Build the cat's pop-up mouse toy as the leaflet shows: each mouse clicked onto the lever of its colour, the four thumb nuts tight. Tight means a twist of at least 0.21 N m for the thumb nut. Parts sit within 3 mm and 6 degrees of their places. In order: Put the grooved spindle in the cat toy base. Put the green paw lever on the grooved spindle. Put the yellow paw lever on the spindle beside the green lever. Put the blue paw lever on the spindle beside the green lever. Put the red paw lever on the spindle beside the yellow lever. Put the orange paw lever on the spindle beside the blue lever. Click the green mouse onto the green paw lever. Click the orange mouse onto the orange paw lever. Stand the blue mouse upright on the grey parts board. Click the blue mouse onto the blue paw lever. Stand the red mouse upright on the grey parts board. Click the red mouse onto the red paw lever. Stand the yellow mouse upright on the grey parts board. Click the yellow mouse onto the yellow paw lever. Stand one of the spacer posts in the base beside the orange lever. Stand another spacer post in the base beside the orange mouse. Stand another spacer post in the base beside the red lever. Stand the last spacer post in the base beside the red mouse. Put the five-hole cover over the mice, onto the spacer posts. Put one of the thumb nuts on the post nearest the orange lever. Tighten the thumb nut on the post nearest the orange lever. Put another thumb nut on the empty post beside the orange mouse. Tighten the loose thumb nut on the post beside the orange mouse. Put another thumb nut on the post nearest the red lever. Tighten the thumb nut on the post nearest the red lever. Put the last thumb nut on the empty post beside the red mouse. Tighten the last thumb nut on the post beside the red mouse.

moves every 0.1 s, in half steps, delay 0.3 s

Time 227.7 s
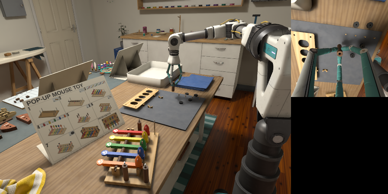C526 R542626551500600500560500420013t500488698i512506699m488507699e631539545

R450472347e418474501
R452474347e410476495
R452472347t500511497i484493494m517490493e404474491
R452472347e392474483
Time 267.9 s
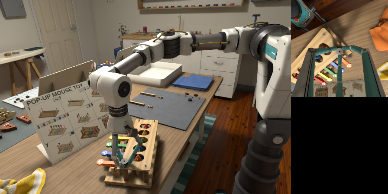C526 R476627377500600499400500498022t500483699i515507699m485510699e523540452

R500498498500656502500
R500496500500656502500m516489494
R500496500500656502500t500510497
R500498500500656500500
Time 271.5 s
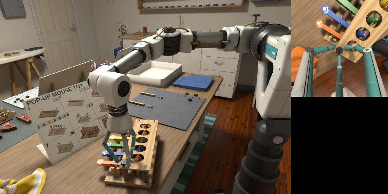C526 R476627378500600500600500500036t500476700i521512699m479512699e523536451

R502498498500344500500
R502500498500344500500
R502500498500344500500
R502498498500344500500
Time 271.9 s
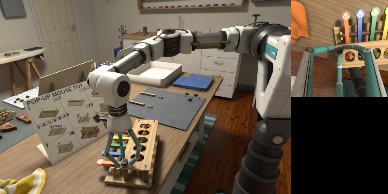C526 R476627378500600500563500577036t500476700i521512699m479512699e523538451

R502498498500342500500
R502498498500342500500
R502498498500344500500
R502498498500344500500
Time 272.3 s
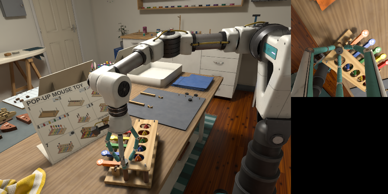C526 R476627378500600500479500598036t500476700i521512699m479512699e523539451

R502498498500344500500
R502500498500344500500
R502500500500344500500
R502500500502344500500
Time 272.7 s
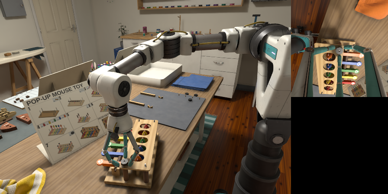C526 R476627377500600500411500545036t500476700i521512699m479512699e523540452

R502500498502370500500t500505500i496498500m504498500
R502500498502416500500i492496500
Rt500505500i497498500m504498500
Rt500505500i497498500m504498500
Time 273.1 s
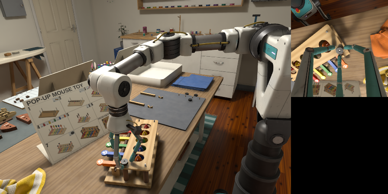C526 R476627378500600500408500460036t500476700i521512699m479512699e523541452

R502498498500498500500i501500500m504498500
Rt500503499i496497499m503498499
Rt500508497i489493496m509494496
Rt500509496i487492495m511493495
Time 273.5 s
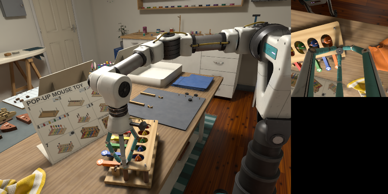C526 R476627378500600501422500437024t500482700i516510699m484510699e523541452

Ri488493496m511494496
hold
R502498498500508500500m510495497
R502498498500550500500e500494498
R502498498500596500500
R502498498500632500500
R502498496500648500500
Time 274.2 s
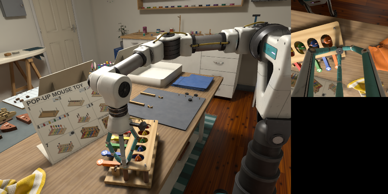C526 R476627378500600500420500440022t500483699i515509699m485509699e523541452

R502498496500654500500t500509497i487493495m511494496
R500498496500656500500t500511497i485492495m513493495
R500498498500656500500t500512496i484491494m515492494
R500498498500656500500i483491494
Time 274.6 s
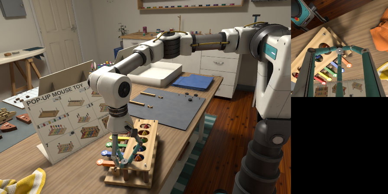C526 R476627378500600500400500508022t500483699i515509699m485509699e523540452

R500498498500656500500
R500498498500658500500
R500498498500658500500
R500498498500656500500
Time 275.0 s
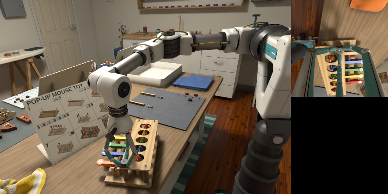C526 R476627377501600500434500575021t500483698i515509699m485509699e523540452

R500498498500656500500e500490496
R500498498500656500500
R502498498502656500500
R502498498502656500500
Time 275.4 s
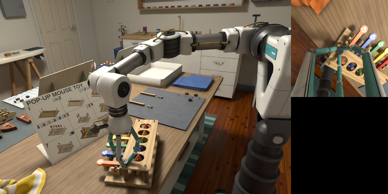C526 R476628377500600499518500598021t500483698i515509699m485509699e523539452

R502498498500656500500
R502498500500656500500
R502498500500656500500
R502498500500656500500
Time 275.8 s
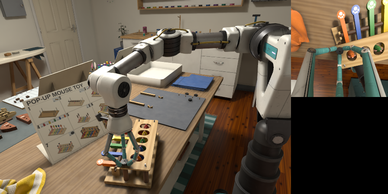C526 R476628377500600500588500548021t500483698i515509699m485509699e523537451

R502498498500656500500
R502498498500658500500
R502498498500658500500
R502498498500656500500
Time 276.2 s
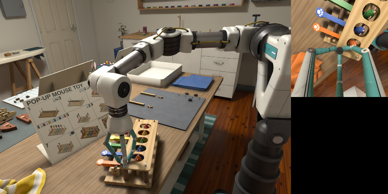C526 R475628377500600500593500462021t500483698i515509699m486509698e523536451

R502498498500656500500
R502498498500648500500t500509498i487493495m511494496e500488492
R502498498500606500500t500503499i495498499m504498499
R502498498500558500500t500499500i500501500m499500500
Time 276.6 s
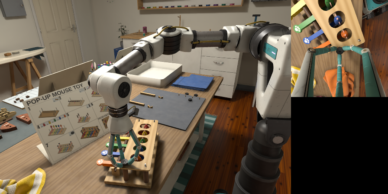C526 R475628378500600500529500404021t500483698i515509699m486509698e523535451

R502498498i501501500m499501500
R502498498500500500500t500499500i501501500m498501500
R502498498500454500500t500498500i502501500m498501500
R502496498500404500500t500497500i502502500m497501500
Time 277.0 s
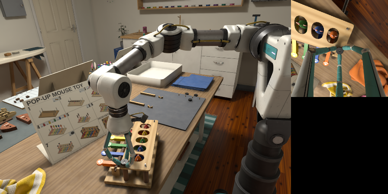C526 R475628378500600500464500407024t500482699i516509699m485509699e523533450

R502496498500368500500m498501500
R502496498500352500500t500498500i502501500m498501500
R502496498500346500500t500498500i502501500m498501500
R502496498502344500500
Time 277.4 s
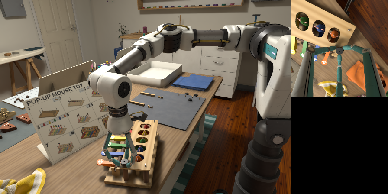C526 R475627377500600500492500400030t500478699i519511699m482511699e523534450

R502498498500344500500
R502498498500344500500
R502500498500344500500
R502498498500344502500
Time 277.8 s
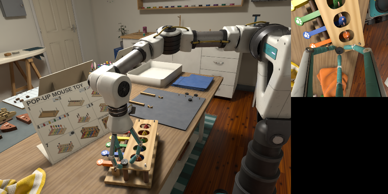C526 R476627377500600500563500422035t500476699i521512699m480512699e523535451

R502498498500344502500
R502498498500344502500m499501500
R502498498500344500500t500499500
R502498498500344500500
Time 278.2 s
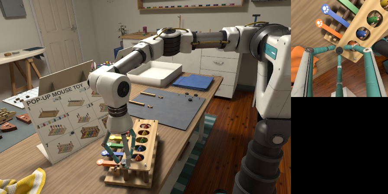C526 R476627377501600500600499500035t500476699i521512699m480512699e523537451

R502498498500342500500
R502498498500342500500
R502498498500344500500
R500498498500344500500
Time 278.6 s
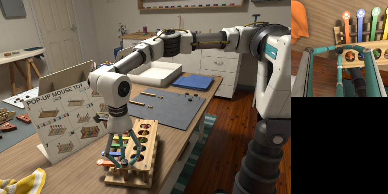C526 R476627377500600500563500578036t500475699i521512699m479513699e523538452

R500498498500344500500
R502498498500344500500
R502498498500344500500
R502498498500344500500
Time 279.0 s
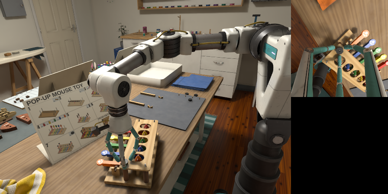C526 R476627377500600500468500595036t500475699i521512699m479513699e523540452

R502500500500344500500
R502500498500344500500
R502502498500344500500
R502500498500352500500t500501500i498499500m501499500
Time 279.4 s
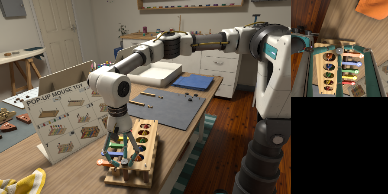C526 R476627377500600500411500545036t500475699i521512699m479513699e523540452

R502500498500392500500t500507500i496498500m506496500
R502498498500440500500t500509500i496498500m508495500
Rt500504500i496498500m503498500
Rt500499500i496498500m499501500
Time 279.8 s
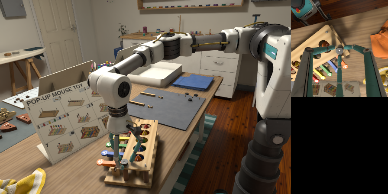C526 R476627377500600500409500460036t500475699i521512699m479513699e523541452

Rt500501500i499499500m502499500
Rt500506499i494496498m508496498
Rt500508498i492495497m511494497
Rm509495497
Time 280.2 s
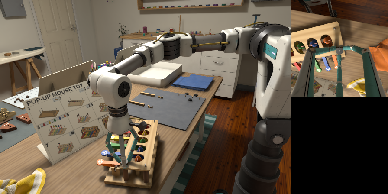C526 R476627377500600500422500437026t500481699i516510699m483510699e523542452

Rt500508498i491495497m510494497
Rt500509497i489494496m511493496
R502498498500526500500e500494498
R502498498500574500500m511492496
R502498498500618500500
R502498498500642500500
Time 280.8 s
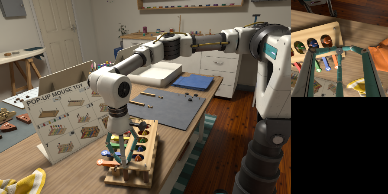C526 R476627377500600500422500438022t500483699i515509699m485510699e523542452

R502498498500652500500
R502498498500656500500
R502498498500656500500t500511497i487492495m513490495
R502498498500656500500t500512496i485491494m515489494
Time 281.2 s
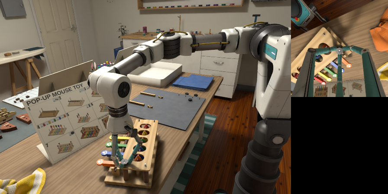C526 R476628377500600500400500496022t500483699i515509699m485510699e523540452

R502498498500656500500i484491494m516488493
R502498498500656500500
R502498498500656502500t500512496m515488494
R502498498500656502500
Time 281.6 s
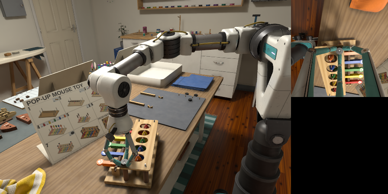C526 R476628377500600500434500575021t500483699i515509699m485510699e523540452

R502498498500658500500
R502498498500658500500
R500498498500656500500e500490492
R502498498500656500500
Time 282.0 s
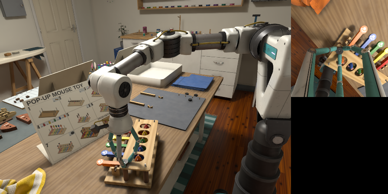C526 R476628377499600500517500599021t500483699i515509699m485509699e523539452

R502498498500656500500
R502498498500656500500
R502498498500656500500
R502498498500656500500
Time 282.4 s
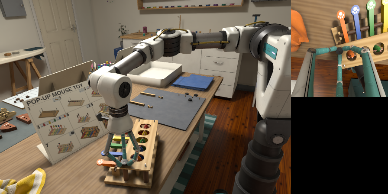C526 R476628377500600500587500548021t500483699i514509699m485509699e523538452

R500498498500658500500
R500498498500658500500
R500498498500656500500
R502498498500656500500
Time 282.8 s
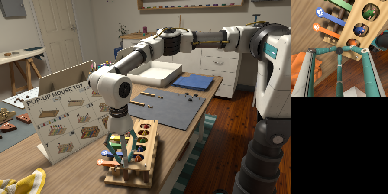C526 R476628377500600500593500463021t500483699i514509699m485509699e523536451

R502498498500656500500
R502498498500656500500
R502498498500630500500t500506498i492495497m508494497e500490494
R502498498500582500500t500501500i500500501m501500500
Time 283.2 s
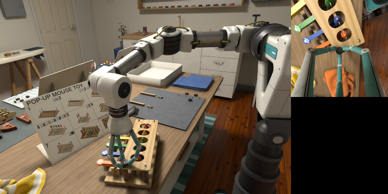C526 R476628377500600500529500404021t500483699i514509699m485509699e523535451

Rt500499500i501501500m499501500
R502498498500514500500t500499500i501501500m499500500
R502500498500480500500t500498500i501501500m498500500
R502498498500434500500t500498500i502502500m498501500
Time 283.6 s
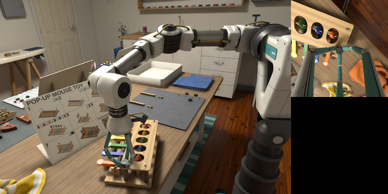C526 R476628377500600500464500407024t500482699i516509700m485510699e523533450

R502498498500392500500t500496500i503502500m497502500
R502496500500368500500i503502500m497501500
R502496500500358500500m497501500
R502496500500356500500t500499500i502501500
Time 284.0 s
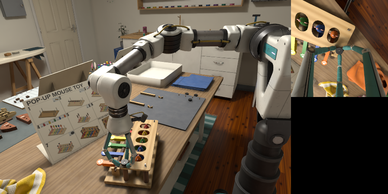C526 R476628377500600500481500402029t500479699i518511699m482511699e523534450

R502498498500354500500m499500500
R500498498500354500500i501500500
R502500498500354502500
R502498498500356502500
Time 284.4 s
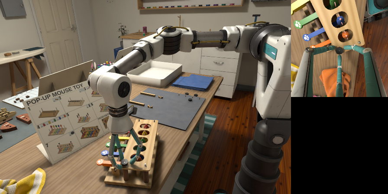C526 R476627377500600500557500418035t500476699i521512699m479513699e523535451

R502498498500356502500
R502498498502356500500
R502498498502356500500
R502498498500354500500
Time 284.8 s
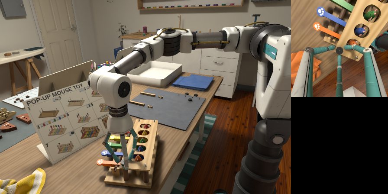C526 R476627377500600500599500486036t500476699i521512699m479512699e523537451

R502498498500354500500
R502498498500354500500
R502498498500356500500
R502498498500356500500
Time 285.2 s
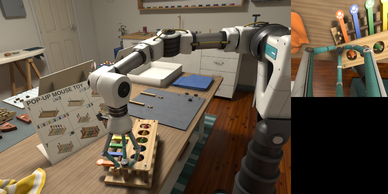C526 R476627377500600500577500564036t500476699i521512699m479512699e523538451

R502498498500356500500
R500498498500354502500
R500498498500354502500
R502498498500354500500
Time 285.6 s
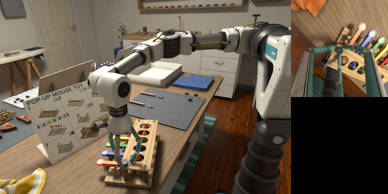C526 R476627377500600500495500600036t500476699i521512699m479512699e523540452

R502500498500356500500
R502500498500356500500
R502500498500356500500
R502500498502354500500
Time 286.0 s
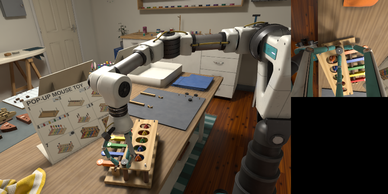C526 R476627377500600500430500571036t500476699i521512699m479512699e523540452

R502500498502380500500t500504500i496498500m504498500
R502500498500422500500
Rt500504500i496497500m504498500
R502498500500488500500t500504500i496497500m504497500
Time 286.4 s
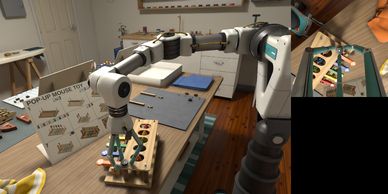C526 R476628377500600500400500497036t500476699i521512699m479512699e523541452

R502498498t500504500i496498500m504498500
Rt500501500i498499499m502499499
Rt500505498i492496497m508495497
Rt500510497i487492495m514492495
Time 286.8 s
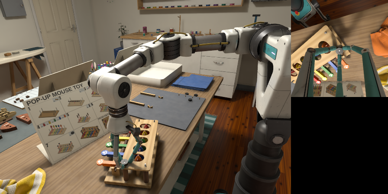C526 R476628377500600500404500474024t500481700i516509700m484509700e523542452

Rt500512496i485491494m515491494
Rm515492494
R502498498500508500500t500513495i483490493m517491493
R502498498500546500500t500515495i480489492m520489492e500494498
R502498498500590500500i479488492
R502498498500624500500t500515495i479488491m520488492
R502498498500640500500t500511497i484491494m515492494
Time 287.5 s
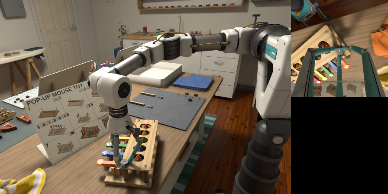C526 R476628378500600500403500475021t500483699i515508699m485508699e523542452

R502498498500644500500
R502498498500646500500
R502498498500646502500t500513496i481490493m517490493
R502498498500646502500t500512496i482491493m516491494
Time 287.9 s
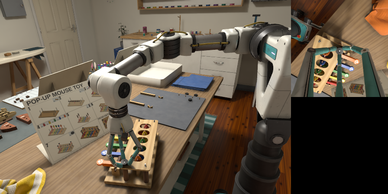C526 R476628378500600500406500533021t500483698i515508699m485509699e523540452

R500498498500646500500t500514495i480490492m518489493
R500498498500646500500t500516494i478488490m521488491
R500498498500646500500t500511497i484491494m515491495
R502498498500646500500m515492494
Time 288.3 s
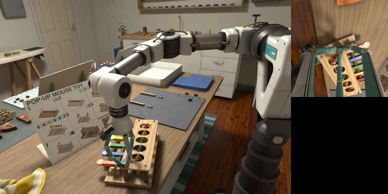C526 R476628377499600500461500592021t500483698i515508699m486509699e523540452

R502498498500646500500t500512497i483491494m517491494
R502498498500642500500t500511496i484492494m515491494
R502498500500622500500e500488496
R502498500500600500500
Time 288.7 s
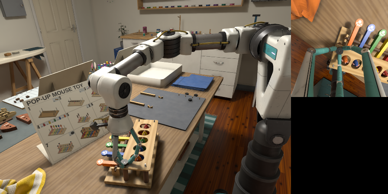C526 R476628377500600500542500591021t500483698i515508699m485509699e523539452

R502498500500584500500
R502498498500578500500t500513496i481492493m517489493
R502498498500574500500t500511497i483495494m513488494
R502498498500574500500i482497494m512486494
